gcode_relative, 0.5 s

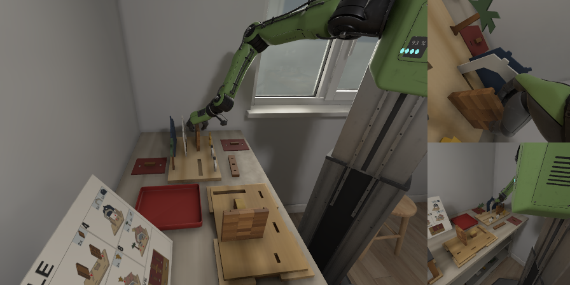R 192 -661 116, -34 -46 -82, 80 -60 0, 32, tips 15 23 124, 24 71 126, 7 70 125, -10 41 66. Base. Camera 749 8 536, -62 -61 -50, -72 69 4

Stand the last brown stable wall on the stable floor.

G91 G1 X0.1 Y-0.4 Z0.8 A0.0 B0.0 C0.0 S13.8
M100 (thumb) 0.0 7.7 0.0
M100 (index) 0.1 -12.1 -0.5
M100 (middle) 0.0 -10.0 0.1
